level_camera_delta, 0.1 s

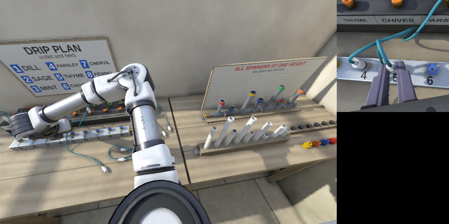R -484 491 345, -23 84 50, 91 0 41, 12. Base. Head -9 46. Camera 575, 0 72 69, 100 0 0

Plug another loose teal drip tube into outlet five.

R500503502500500500488 B500500500
